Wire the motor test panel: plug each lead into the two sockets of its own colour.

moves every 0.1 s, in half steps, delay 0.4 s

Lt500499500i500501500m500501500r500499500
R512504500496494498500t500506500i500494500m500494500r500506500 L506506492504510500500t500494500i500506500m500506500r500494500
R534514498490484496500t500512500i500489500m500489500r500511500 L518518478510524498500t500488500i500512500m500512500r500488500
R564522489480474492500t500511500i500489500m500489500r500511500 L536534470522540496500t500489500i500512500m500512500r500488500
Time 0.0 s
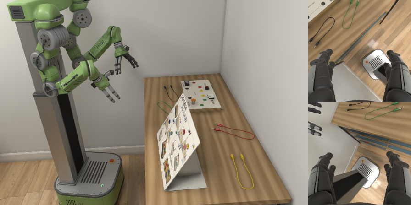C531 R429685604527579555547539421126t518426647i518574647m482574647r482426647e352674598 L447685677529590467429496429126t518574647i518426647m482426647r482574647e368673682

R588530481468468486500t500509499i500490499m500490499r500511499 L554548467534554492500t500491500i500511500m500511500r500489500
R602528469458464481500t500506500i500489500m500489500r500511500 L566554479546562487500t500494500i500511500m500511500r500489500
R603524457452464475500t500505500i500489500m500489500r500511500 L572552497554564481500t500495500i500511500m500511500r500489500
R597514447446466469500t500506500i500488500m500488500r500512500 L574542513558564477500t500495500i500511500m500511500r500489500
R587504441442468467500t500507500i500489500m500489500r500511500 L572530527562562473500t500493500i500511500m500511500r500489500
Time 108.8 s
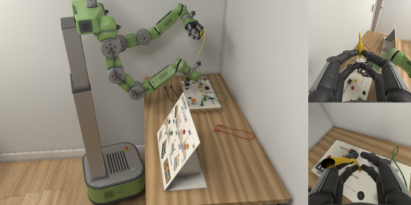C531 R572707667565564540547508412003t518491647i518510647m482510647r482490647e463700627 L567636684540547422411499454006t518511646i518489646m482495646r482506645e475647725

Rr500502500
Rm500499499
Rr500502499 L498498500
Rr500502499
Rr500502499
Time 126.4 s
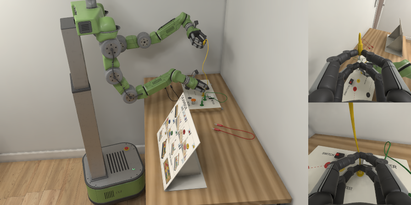C531 R575720665581552526529502404000t518495645i518504646m482505646r482495646e452705627 L571651685541547422411500454006t518511647i518489646m482495646r482506645e476653725

R468472490t500484502i500519502m500520501r500480501
R458456485t500488502i500516503m500516502r500484502 L492498500
R454452479m500507501r500493501 L488512502498498498500
R458454475m500501500 L486530504494496498500
R468464478 L482552506490494494500
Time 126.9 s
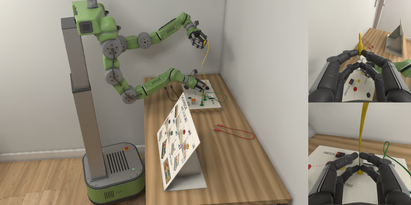C531 R573718664581552526529502404010t518485645i518511644m482512645r482488645e451706626 L572652685541547422411500454006t518511647i518489646m482495646r482506645e475653725

R478476486 L476570508486492492500
R488488494 L472578508482488490500
L470578508478484486500
R498498500 L470576508478480486500
L470576508480478486500
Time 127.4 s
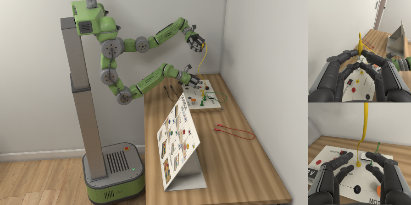C531 R563707659581552526529502404029t518478647i518522647m482523646r482477647e444705624 L569660685545542421413500451006t518511647i518489646m482495646r482506645e471661725

L470578506484478486500
R498498502 L470582504486476486500
R494486512502496502500 L470584506488474488500
R488472524502488504500 L470584506490476490500
R478452538504476508500e532496508 L472576506494480492500e462522492
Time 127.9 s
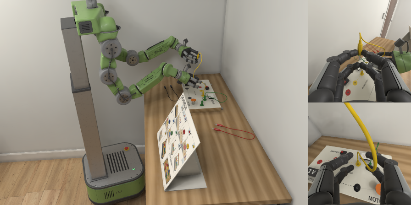C531 R562706658581552526529502404029t518478647i518522647m482523646r482477647e443705624 L562680688562522424423499437006t518511647i518489646m482495646r482506645e452684723

R471436552508464510500e526496506 L476566506496484494500e452526491
R467430558508452508500e552484507 L480548504498488496500e476518494
R467434558504446506500e560482507 L486532502
R475446556502448500500 L494516500500498500500
R485466548502456496500
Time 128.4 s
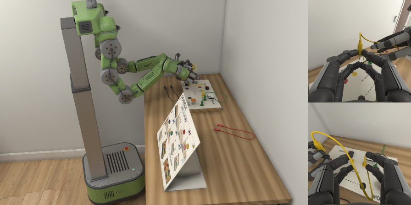C531 R559699665576554537540506409029t518478647i518522647m482523646r482477647e446705625 L555701690577510437437500422006t518511647i518489646m482495646r482506645e432698719

R492482536502470496500 L498498500
R496494524500482498500
R498498512
R498498504
hold
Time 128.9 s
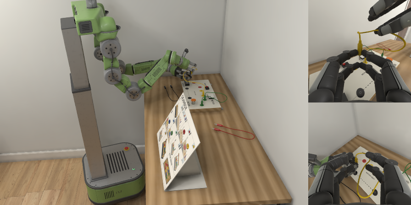C531 R552686680553553566574509433029t518478647i518522647m482523646r482477647e459700626 L553707690580509440440500420006t518511647i518489646m482495646r482506645e427700718

hold
R504506510
R510514518
R514518526498498498500
R516520528
R514518526
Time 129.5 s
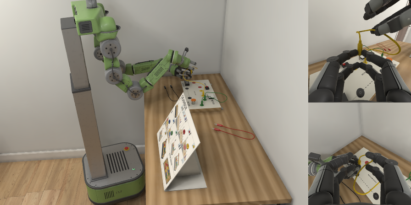C531 R552686682550553568577508437029t518478647i518522647m482523646r482477647e461699627 L553707691580509440440500420006t518511647i518489646m482495646r482506645e426700718

R510512518
hold
R498500502
hold
hold
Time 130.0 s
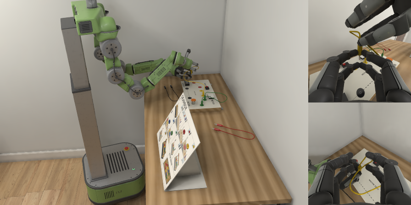C531 R557691689549554568578507438029t518478647i518522647m482523646r482477647e463699629 L553707691580509440440500420006t518511647i518489646m482495646r482506645e426700718

R498486500
R498472500
R498466500
R498472500
R498484500
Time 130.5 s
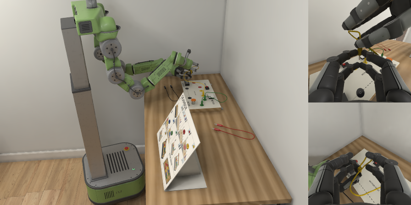C531 R557691690550554568578507438029t518478647i518522647m482523646r482477647e463699629 L553707691580509440440500420006t518511647i518489646m482495646r482506645e426700718

hold
R498496500
hold
R498496498 L498496500
R494486494 L498486500
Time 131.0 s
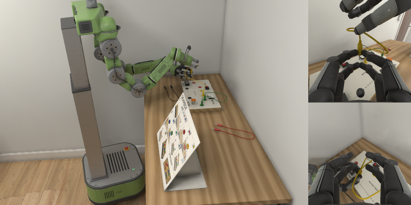C531 R557685690550554568578507438029t518478647i518522647m482523646r482477647e466697630 L553707691580509440440500420006t518511647i518489646m482495646r482506645e426700718

R492470490 L498472500
R488454484e508490500 L498456498e502500500
R486444480e520484498 L498446498
R484440478502500502500e524480498 L498438500
R484438478e526480498 L498438500
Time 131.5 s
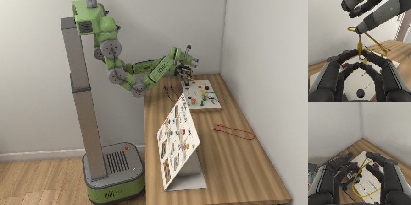C531 R557683689550553568578507438029t518478647i518522647m482523646r482477647e466697630 L553705691580509440440500420006t518511647i518489646m482495646r482506645e426700718

R486442480 L498444500e506492500
R488450482 L498452500e510498500
R490460488 L500460500
R492472492 L500470500
R494484494 L498486500
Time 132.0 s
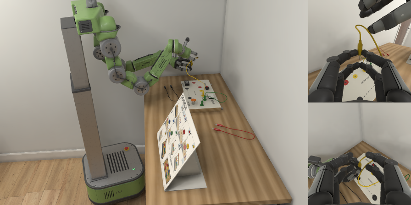C531 R553668684550553569578508438029t518478647i518522647m482523646r482477647e471693630 L553691690580509440440500420006t518511647i518489646m482495646r482506645e427698718

hold
L496498500
hold
R498500502502500500500
hold
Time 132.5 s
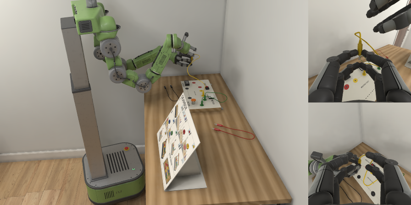C531 R551661681549553569578508438029t518478647i518522647m482523646r482477647e475689629 L554683690580509440440500420006t518511647i518489646m482495646r482506645e429697719

R502504504
R508510514502500502500
R516518524504500504500
R522524530506500506500
R520524528506500504500
R514518522504500504500
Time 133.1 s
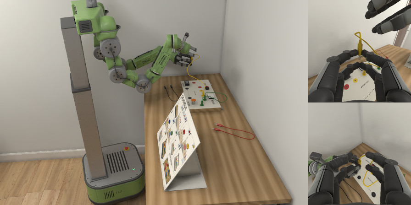C531 R552662682549553569578509438029t518478647i518522647m482523646r482477647e475689629 L553683690580509440440500420006t518511647i518489646m482495646r482506645e429697719

R508510514
R502504506
hold
hold
Rt500505500i500495500m500495500r500505500
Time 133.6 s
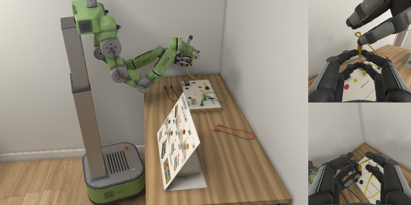C531 R557667688547552572577515439029t518478647i518522647m482523646r482477647e476690631 L553683691580509440440500420006t518511647i518489646m482495646r482506645e429697719

hold
Rt500505500i500495500r500505500
Rt500505500i500495500m500495500r500505500
Rt500505500i500495500m500495500r500505500
Rt500505500i500495500m500495500r500505500
R498498500t500505500i500495500m500495500r500505500
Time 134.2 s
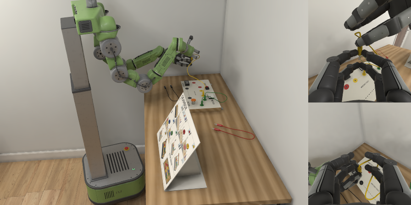C531 R558668689547552572577515438022t518481647i518519647m482520646r482480647e476690631 L553683691580509440440500420006t518511647i518489646m482495646r482506645e429697719

Ri500496500m500495500r500505500
Rt500509496i500486494m500487494r500513494
Rt500501500i500498500m500498500r500502500
hold
hold
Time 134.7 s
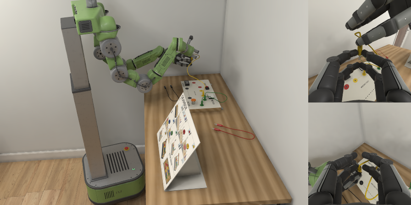C531 R558668689547552572577515438008t518488647i518512647m482513647r482487647e476690631 L553683691580509440440500420006t518511647i518489646m482495646r482506645e429697719

Rr500501500
Ri500501500
Rr500502500
hold
hold
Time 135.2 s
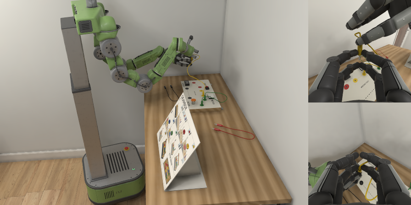C531 R558668689547552572577515438002t518491647i518509647m482510647r482489647e476690631 L553683691580509440440500420006t518511647i518489646m482495646r482506645e429697719

Rm500499500r500502499
hold
hold
Rr500502499 Lt500494498i500508497m500507497r500493497
Rm500498499 Lt500499500i500501500m500501500r500499500
Lt500501500i500499500m500499500r500501500
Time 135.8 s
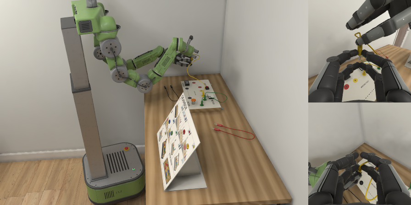C531 R558668689547552572577515438002t518491647i518509647m482510647r482490647e476690631 L553683691580509440440500420006t518511647i518489646m482495646r482506645e429697719

Lt500502500i500499500m500499500r500501500
Lt500502499i500498499m500498499r500502499
Lt500503499i500497499m500497499r500503499
Lt500507499i500492500m500489500r500510500
Rm500498500 Lt500505500i500494501r500510501
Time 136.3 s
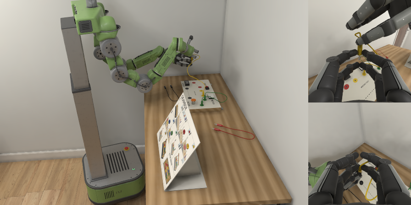C531 R558668689547552572577515438002t518491647i518509647m482510647r482490647e476690631 L553683691580509440440500420009t518512647i518487646m482493646r482507646e429697719

Li500497501
Rm500497499 Lm500496501r500504501
Rm500497499
hold
R498494500 L498502500
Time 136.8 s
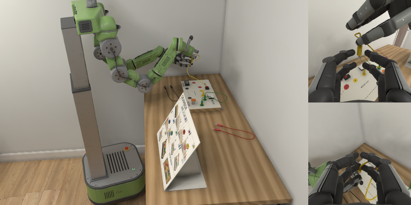C531 R558668689547552572577515438002t518491647i518509647m482510647r482490647e476690631 L553683691580509440440500420022t518519646i518481646m482484646r482516646e429697719

R498490500m500497499 L498510500
R496486498 L496518500500498500500
R492484494 L490524504
R474498476500504500500 L474514504
R447528451502510500500r500503499 L456492501
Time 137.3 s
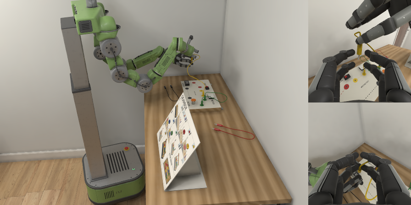C531 R558667689547552572577515438002t518491647i518509647m482510647r482490647e476690631 L553684691580509440440500420022t518519646i518481646m482481647r482519647e429697719

R447546427502518500500 L450480497
R475540414500528502500 L460480496
R525528430498536502500m500497498 L478486496t501500500
R580512461494538500500
R610514497488534494500
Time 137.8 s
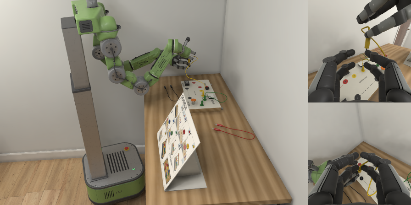C531 R551669682550551569574516435002t518491647i518509647m482510647r482490647e471692629 L547687691580509441441500419022t518519646i518481646m482481647r482519647e423699718

R610526525484526490500
R587552541484514488500m500497499
R555576549486504488500 L494496500
R523590548492498492500
R501592542496496494500
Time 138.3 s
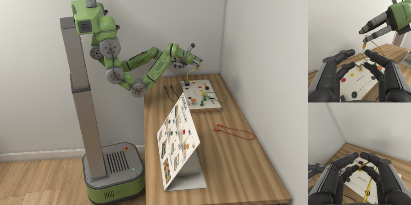C531 R567676670569553549552511415003t518491647i518509647m482510646r482490647e467695627 L544685690580509441441500419022t519519646i518481646m482481647r482519647e419699718

R490582534498494496500
R488562524r500503498
R490536514500498500500
R494514506m500497500
Rr500503499
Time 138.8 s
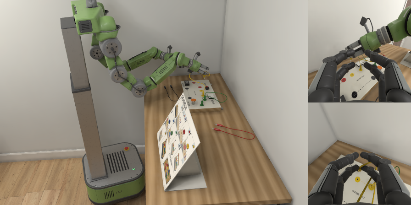C531 R577697681573553543551500414003t518491647i518509647m482510646r482490647e467698632 L543684691580509441441500419022t519519646i518481646m482481647r482519647e419699718

hold
hold
hold
hold
hold
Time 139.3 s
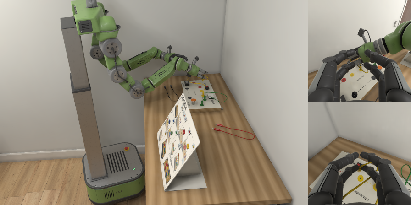C531 R575704684572553544552500415003t518491647i518509647m482510647r482490646e463700632 L543684691580509441441500419022t519519646i518481646m482481647r482519647e419699718

hold
Rm500497498
R498500500
R496516500494500502500r500504500
R494536498488500506500
R494544498484500508500
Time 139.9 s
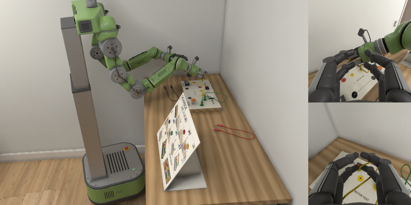C531 R576704684572553544552500415003t518491647i518509647m482510647r482490646e463700632 L543684691580509441441500419022t519519646i518481646m482481647r482519647e419699718

R494542500482500510500
R496534500486500508500
R498524500492500504500r500503498
R498518500
R498514500498500500500
